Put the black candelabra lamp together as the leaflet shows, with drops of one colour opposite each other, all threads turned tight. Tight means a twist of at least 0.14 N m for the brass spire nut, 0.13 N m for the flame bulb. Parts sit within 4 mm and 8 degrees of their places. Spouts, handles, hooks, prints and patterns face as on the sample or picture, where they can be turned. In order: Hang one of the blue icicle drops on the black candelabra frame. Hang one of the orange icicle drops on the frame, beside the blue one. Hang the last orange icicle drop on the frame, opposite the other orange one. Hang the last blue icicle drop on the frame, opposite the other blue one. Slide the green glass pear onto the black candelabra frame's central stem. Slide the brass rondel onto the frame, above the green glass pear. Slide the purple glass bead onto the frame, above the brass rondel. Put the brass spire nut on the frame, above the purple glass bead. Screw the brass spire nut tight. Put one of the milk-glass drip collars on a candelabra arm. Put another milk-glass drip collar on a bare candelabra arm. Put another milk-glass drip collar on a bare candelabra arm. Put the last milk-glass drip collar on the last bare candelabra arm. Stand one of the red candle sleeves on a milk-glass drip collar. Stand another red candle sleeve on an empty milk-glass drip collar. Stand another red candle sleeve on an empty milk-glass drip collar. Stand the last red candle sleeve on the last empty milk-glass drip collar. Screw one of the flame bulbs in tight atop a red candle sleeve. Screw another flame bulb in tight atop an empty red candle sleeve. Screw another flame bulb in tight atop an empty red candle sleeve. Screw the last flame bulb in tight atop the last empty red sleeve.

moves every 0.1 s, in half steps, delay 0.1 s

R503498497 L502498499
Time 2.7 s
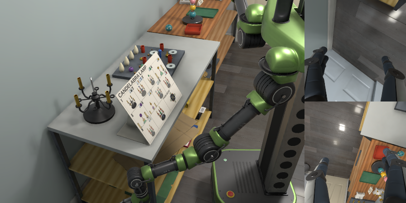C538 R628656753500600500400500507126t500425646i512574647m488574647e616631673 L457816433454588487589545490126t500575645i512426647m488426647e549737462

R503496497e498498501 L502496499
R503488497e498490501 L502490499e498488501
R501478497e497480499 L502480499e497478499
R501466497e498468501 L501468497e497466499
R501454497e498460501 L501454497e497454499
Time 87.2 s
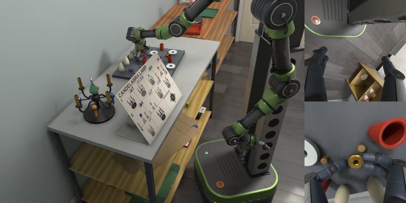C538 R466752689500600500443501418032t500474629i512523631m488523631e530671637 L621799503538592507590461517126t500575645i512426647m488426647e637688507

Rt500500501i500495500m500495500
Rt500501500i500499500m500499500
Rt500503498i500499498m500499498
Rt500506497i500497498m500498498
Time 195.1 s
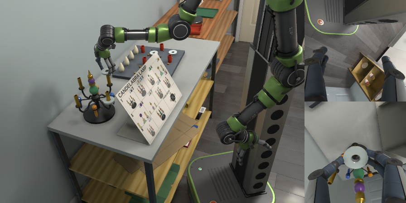C538 R427700575501600500576500436052t500465645i512534647m488534647e526643571 L604759469539592507590461517126t500575645i512426647m488426647e621648472

R502514503
R504518502498502501500
R504520502
R503524500
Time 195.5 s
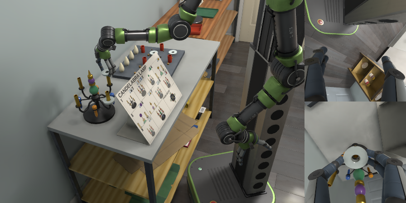C538 R427702576500600499576499435052t500465645i512534647m488534647e526643571 L604759469539592507590461517126t500575645i512426647m488426647e621648472

R503530500
R503540500
R502552499
R502560499
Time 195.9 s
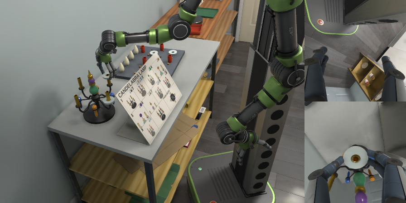C538 R427708576500600499576499435052t500465645i512534647m488534647e526643571 L604759469539592507590461517126t500575645i512426647m488426647e621648472

R502560499
R503548500
R501534502
hold
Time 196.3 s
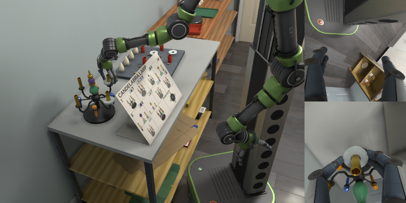C538 R427717576500600499576499435052t500465645i512534647m488534647e524642571 L604759469539592507590461517126t500575645i512426647m488426647e621648472

hold
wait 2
R502500499t500507499i500494499m500494499
Rt500502500i500498500m500498500
Rt500499500i500501500m500501500
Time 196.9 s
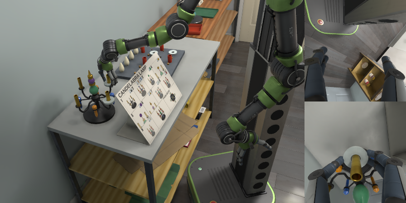C538 R427719576500600499576499435052t500465645i512534647m488534647e524641571 L604759469539592507590461517126t500575645i512426647m488426647e621648472

Rt500498500i500502500m500502500
R503498500t500497500i500503500m500503500
Rt500496500i500504500m500504500
Rt500488500i500512500m500512500
Rt500488500i500512500m500512500
hold
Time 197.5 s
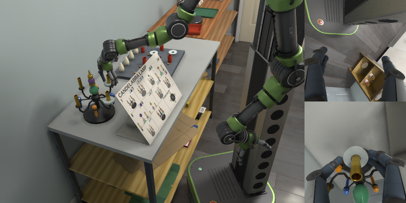C538 R427719576500600499576499435065t500459645i512540647m488540647e524641571 L604759469539592507590461517126t500575645i512426647m488426647e621648472

hold
hold
hold
R502494499
R503468500
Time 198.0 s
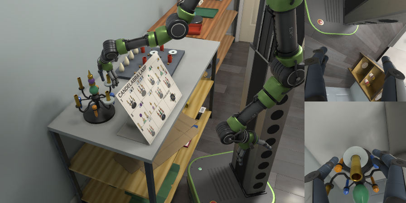C538 R427719576500600499576499435082t500450645i512549647m488549647e524641571 L604759469539592507590461517126t500575645i512426647m488426647e621648472

R504436502
R510408515500502500500
R518396532500506500500
R532416564500512500500
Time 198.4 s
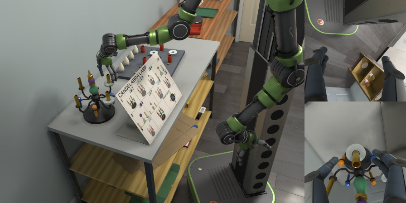C538 R427709577500600499576500435082t500450645i512549647m488549647e526643572 L604759469539592507590461517126t500575645i512426647m488426647e621648472

R546444594500520500500
R556470613500524500500
R560480621499526498500
R561484623499526498500
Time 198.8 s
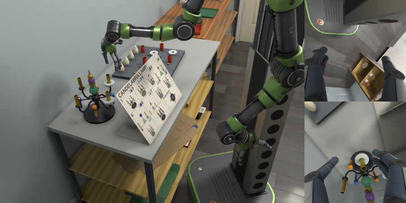C538 R433700589499600499569500428082t500450645i512549647m488549647e532646576 L604759469539592507590461517126t500575645i512426647m488426647e621648472

R559484624502526499500
R561486625502526499500
R561484623502526499500
R561486623502526499500
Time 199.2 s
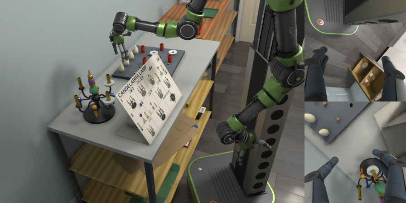C538 R444697613500600499556499417082t500450645i512549647m488549647e538648581 L604759469539592507590461517126t500575645i512426647m488426647e621648473

R561484623503526500500
R561484623503526500500
R561484623500526500500
R561486623500526500500
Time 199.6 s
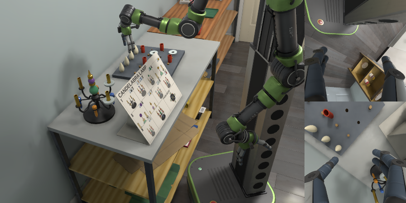C538 R454695633500600499543500410082t500450645i512549647m488549647e541648585 L604759469539592507590461517126t500575645i512426647m488426647e620648472

R561484623500526500500
R561484623502526499500
R561484623502526499500
R561484623502526499500
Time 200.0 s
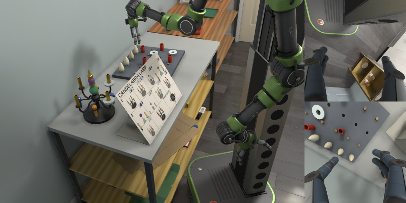C538 R462693651499600499531499405082t500450645i512549647m488549647e542648591 L604759469539592507590461517126t500575645i512426647m488426647e621648472

R561484623502526499500
R561484623503526500500
R561484623503526500500
R561484623501526502500
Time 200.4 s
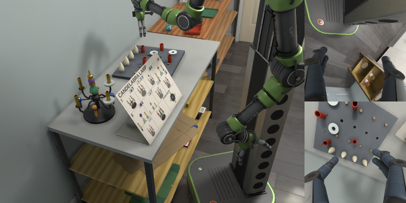C538 R472691672500600499516499401082t500450645i512549647m488549647e540645600 L604759469539592507590461517126t500575645i512426647m488426647e621648472

R560482621500526500500
R559484617500524500500
R554486608502522499500
R543488583502518499500
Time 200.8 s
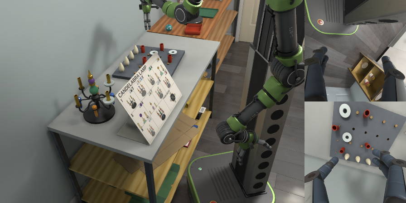C538 R483688695499600499500499400082t500450645i512549647m488549647e539641611 L604759469539592507590461517126t500575645i512426647m488426647e621648473

R530490558502514499500
R519492531
hold
hold
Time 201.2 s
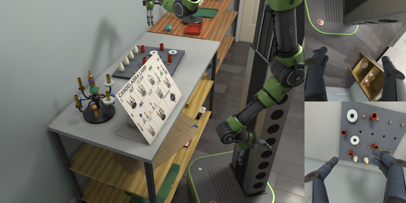C538 R487687705500600499492499400082t500450645i512549647m488549647e538636618 L604759469539592507590461517126t500575645i512426647m488426647e620648473

hold
hold
R502502499 L502502499
R502510499e500512500 L502510499e500510500
R502522499e500524500 L502524499e500524500
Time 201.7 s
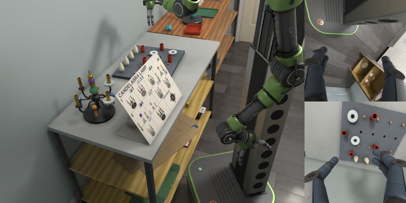C538 R488687705500600499492499400082t500450645i512549647m488549647e538636618 L604759469539592507590461517126t500575645i512426647m488426647e620648473

R500536497e500540500 L502538499e503540500
R500548497e502550499 L502550499e500550500
R500560497e502556499 L502562499e493556498
R503564498e502556499 L502568499e490558497
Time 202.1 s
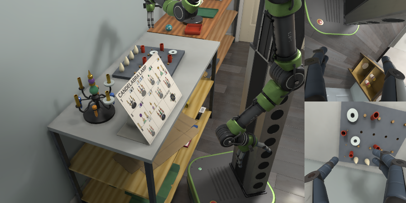C538 R488693705500600499492499400082t500450645i512549647m488549647e538642618 L604764469539592507590461517126t500575645i512426647m488426647e620653472

R503562498e502556499 L500564497e492558499
R502556499e502556499 L502560499e497556500
R502554499e500556500 L500556497e500556500
R502552499e500556500 L502556499e502556499
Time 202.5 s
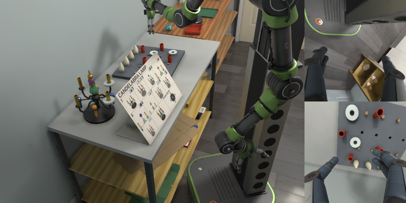C538 R488703705500600499492499400082t500450645i512549647m488549647e538651618 L604775469539592507590461517126t500575645i512426647m488426647e619663472

R502552499e500556500 L502554499e502556499
R502552499e500556500 L502554499e502554499
R502552499e500556500 L502554499e500554500
R502552499e500556500 L502554499e500554500
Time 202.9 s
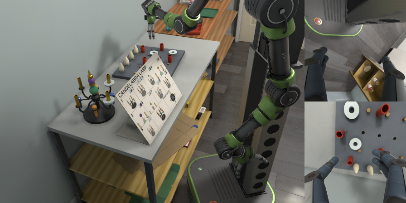C538 R488711705500600499492499400082t500450645i512549647m488549647e538660618 L604783469539592507590461517126t500575645i512426647m488426647e619672472

R502552499e502556499 L502554499e500554500
R503552498e502556499 L502554499e500554500
R503552498e502554499 L502554499e500554500
R502550499e500554500 L502554499e500554500
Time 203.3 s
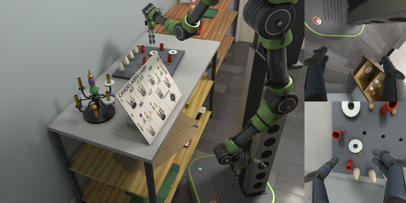C538 R488722705500600499492499400082t500450645i512549647m488549647e538669618 L604793469539592507590461517126t500575645i512426647m488426647e619681472

R502546499e500554500 L500550497e504552502
R502538499e500554500 L500542497e511550501
R502526499e500542500 L502528499e511538501
hold
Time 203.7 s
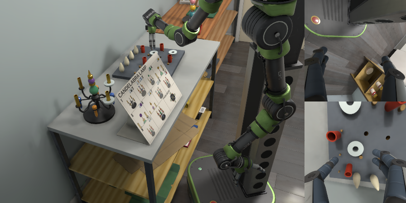C538 R488730705500600499492499400082t500450645i512549647m488549647e538678618 L604802469539592507590461517126t500575645i512426647m488426647e620690472

hold
hold
R500526497t500502500i500498500m500498500
R499552498501500502500t500506500i500495500m500495500
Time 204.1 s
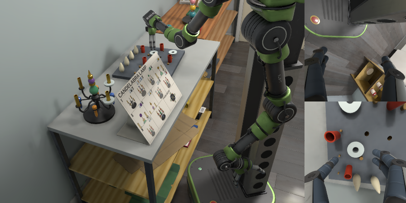C538 R488732705500600499492499400082t500450645i512549647m488549647e538681618 L605803469539592507590461517126t500575645i512426647m488426647e621693473

R499572498
R499574498t500506500i500495500m500495500
R500560497t500505500i500495500m500495500
R502542496t500505500i500495500m500495500
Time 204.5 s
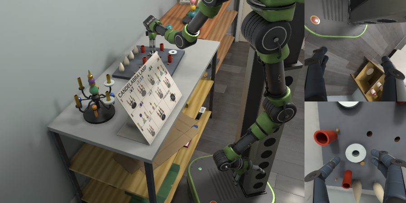C538 R487742705500600500492500400072t500455645i512544647m488545647e538681618 L604803469539592507590461517126t500575645i512426647m488426647e621693473

R503522498t500505500i500495500m500495500
Rt500505500i500495500m500495500
R502502499t500505500i500495500m500495500
Rt500505500i500495500m500495500
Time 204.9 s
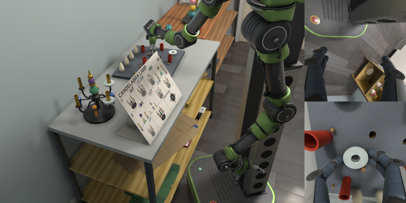C538 R487747705499600500492500400061t500461645i512539647m488539647e537681618 L604804469539592507590461517126t500575645i512426647m488426647e621693473

Rt500505500i500495500m500495500
Rt500501500i500495500m500495500
Rt500502500i500498500m500498500
Rt500506499i500496499m500496499
Rt500511498i500494499m500494499
Rt500511498i500493499m500493499
Rt500511498i500492499m500492499
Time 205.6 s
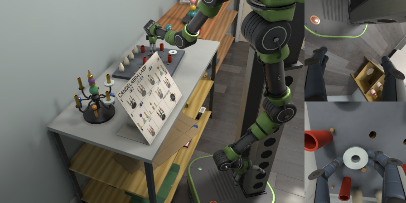C538 R487747705499600500492500400052t500465645i512534647m488534647e537681618 L604804469539592507590461517126t500575645i512426647m488426647e621693473

hold
R502480499
R502452499
R502416499
R502386499
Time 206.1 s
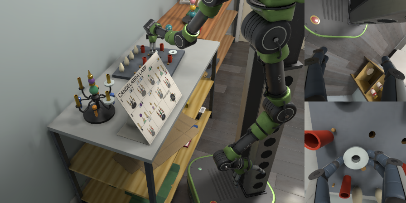C538 R487745705499600500492500400051t500466645i512534647m488534647e538681618 L604804469539592507590461517126t500575645i512426647m488426647e621693473

R498368497
R491362492
R472368484499496498500
R446384471499490498500
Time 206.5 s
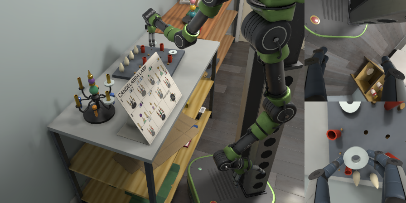C538 R487725705499600500492500400051t500466645i512534647m488534647e537681618 L604804469539592507590461517126t500575645i512426647m488426647e621693473

R418408458500482500500
R397438446500478500500
R383462439500474500500
R380480434500474500500
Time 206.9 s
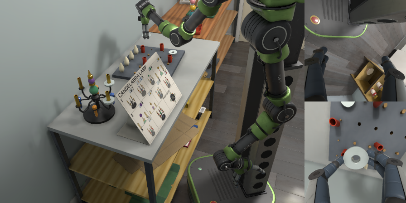C538 R477710700499600500499500400051t500466645i512534647m488534647e530677619 L604804469539592507590461517126t500575645i512426647m488426647e621693473

R380486429500474500500
R384490424500476500500
R387490418498476501500
R390490416498476501500
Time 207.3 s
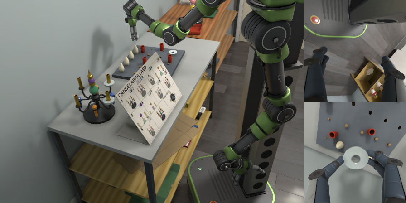C538 R455707688500600500515500401051t500466645i512534647m488534647e521673616 L604804469539592507590461517126t500575645i512426647m488426647e621693473

R394490410498474501500
R397488405501474502500
R401490400501476502500
R404488397500476500500
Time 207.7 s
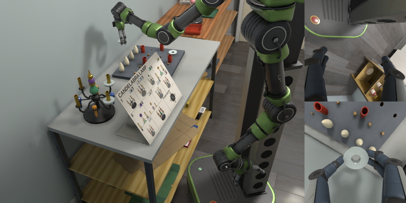C538 R436705674500600500529500404051t500466645i512534647m488534647e512669611 L604804469539592507590461517126t500575645i512426647m488426647e621693473

R409488394498476501500
R413490390498476501500
R418490386498476501500
R423490383500476500500
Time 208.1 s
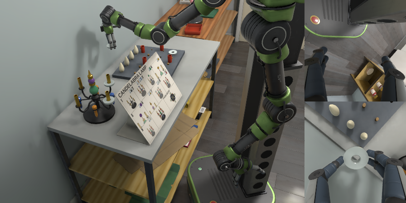C538 R420704656500600500542500409051t500466645i512534647m488534647e505665605 L604804469539592507590461517126t500575645i512426647m488426647e621693473

R429488380501476502500
R433490377501476502500
R437488374498478501500
R441488373498478501500
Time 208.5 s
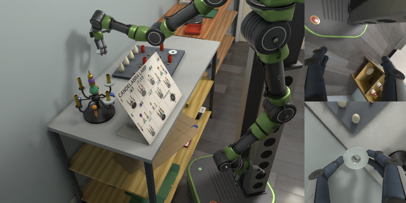C538 R409703639500600500553500415051t500466645i512534647m488534647e498662597 L604804469539592507590461517126t500575645i512426647m488426647e621693473

R447490371498478501500
R452490368500476500500
R458490365500476500500
R464488363500476500500
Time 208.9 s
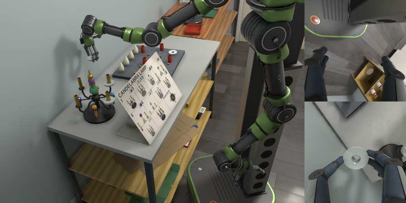C538 R399702618500600500563500423051t500466645i512534647m488534647e494658588 L604804469539592507590461517126t500575645i512426647m488426647e621693473

R471488363498478501500
R475490362498478501500
R479490361500478500500
R484490360500478500500
